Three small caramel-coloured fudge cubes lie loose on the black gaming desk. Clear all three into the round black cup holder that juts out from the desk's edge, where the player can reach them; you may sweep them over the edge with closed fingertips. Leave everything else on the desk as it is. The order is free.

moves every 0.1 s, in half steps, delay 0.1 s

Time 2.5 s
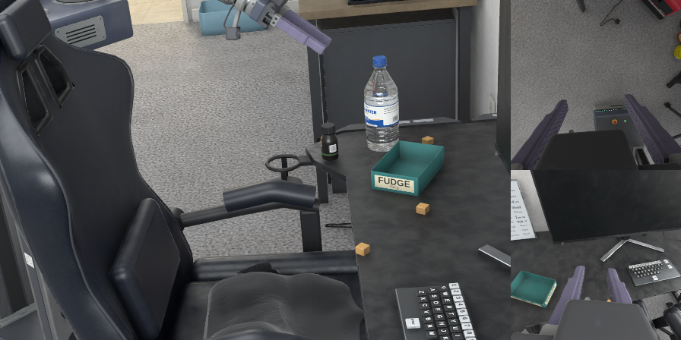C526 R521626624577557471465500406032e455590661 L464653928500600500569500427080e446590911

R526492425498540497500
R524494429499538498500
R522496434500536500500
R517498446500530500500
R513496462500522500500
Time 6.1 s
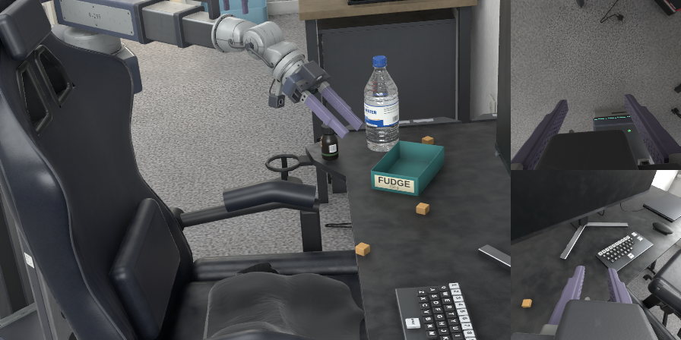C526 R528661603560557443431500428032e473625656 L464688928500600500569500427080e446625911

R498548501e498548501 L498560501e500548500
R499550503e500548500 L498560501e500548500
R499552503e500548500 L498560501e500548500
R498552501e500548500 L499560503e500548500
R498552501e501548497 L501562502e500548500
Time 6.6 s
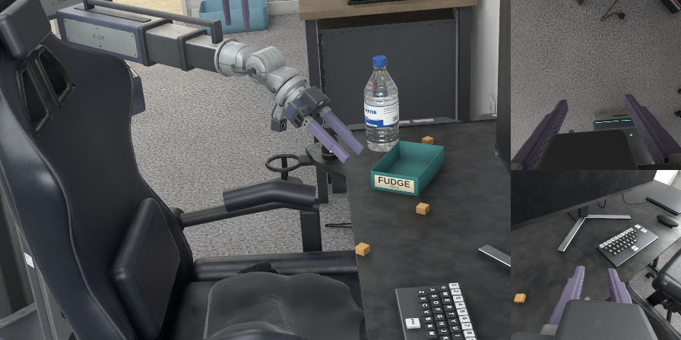C526 R528673603560556443431500428032e473638656 L464700928500600500569500427080e446638911

R498550501e500548500 L500560500e500548500
R498550501e500548500 L500560500e500548500
R500548500e500548500 L498560501e500548500
R500552500e502548499 L498562501e500548500
R498550501e500548500 L498560501e500548500
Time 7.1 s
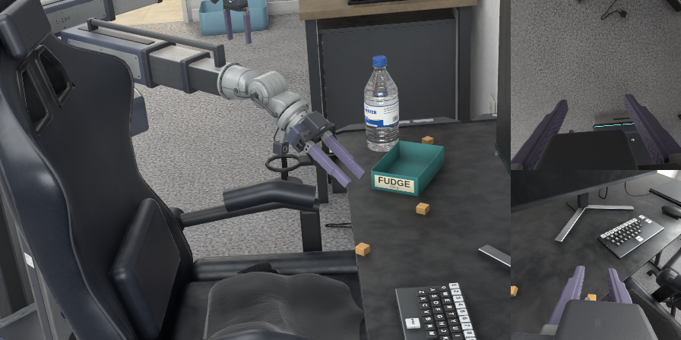C526 R528686603560556443431500428032e473650656 L464713928500600500569500427080e446650911

R498550501e500548500 L498560501e500548500
R498548501e500548500 L498558501e500548500
R498550501e500548500 L498560501e500548500
R498550501e500548500 L501560502e500548500
R498552501e502548499 L501560502e500548500
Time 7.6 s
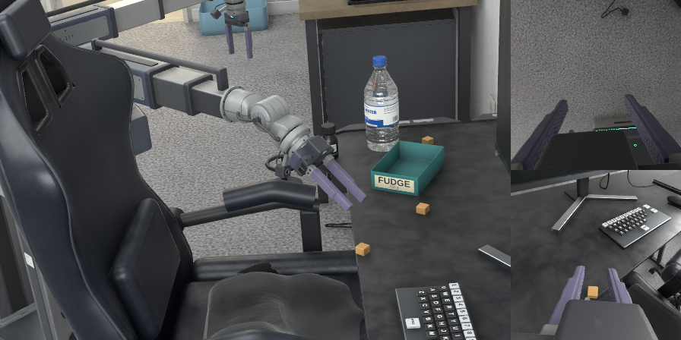C526 R528698603560556443431500428032e473663656 L464725928500600500569500427080e446663911

R501550502e500548500 L500560500e500548500
R501546502e500548500 L498556501e500548500
R498542501e498548501 L498552501e500548500
R498536501e495546503 L498544501e500546500
R498526501e498534501 L498532501e500534500
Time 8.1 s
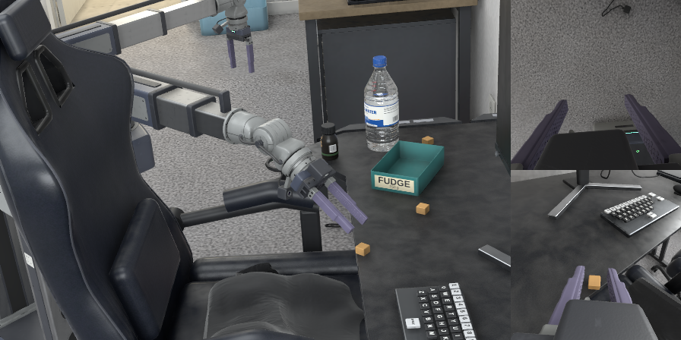C526 R528710603560556443431500428032e473675656 L464738928500600500569500427080e446675911

R498518501e500522500 L500520500e500522500
R498508501e500512500 L500512500e500512500
Re500506500 Le500506500
hold
hold
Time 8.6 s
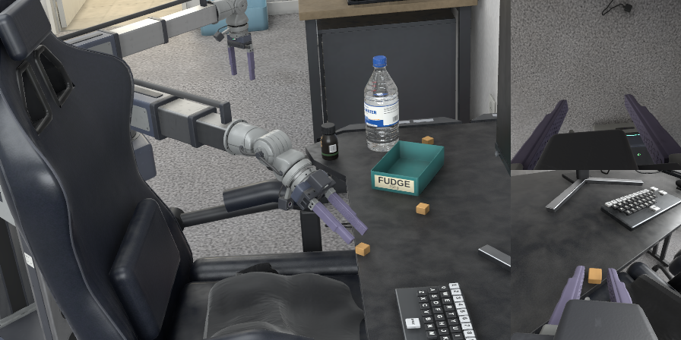C526 R528715603560555442431500428032e472680656 L464743928500600500569500427080e446680911

R508510493503500505500
R517522486508500509497
R519528485511500512500
R512526489511500512500
R504516495
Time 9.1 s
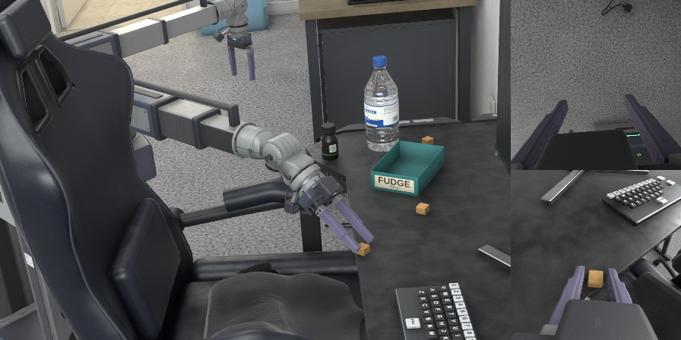C526 R531719600557562446431500428030e477680652 L464743928500600500569500427080e446680911

R502504499504500502497
hold
R498496501500500500497
hold
R498496501500500500497
